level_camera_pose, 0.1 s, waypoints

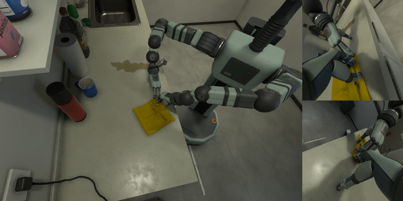R 76 743 494, -7 100 -2, 30 0 -96, 81, tips 12 -10 103, 18 89 104, 3 90 105, -11 91 103. L 128 732 401, -8 100 -6, 69 1 -72, 30, tips 12 -18 104, 17 -61 105, 3 -61 105, -10 -61 102. Camera 755, 6 87 49, 100 -7 0
R519686374493600498530500404081t500500500i500500500m500500500r500500500 L532683350492600494569501428030t500500500i500500500m500500500r500500500

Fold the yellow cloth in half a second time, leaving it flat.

R519686373494600499529501404081 L532684350491599496567503426031r500499500
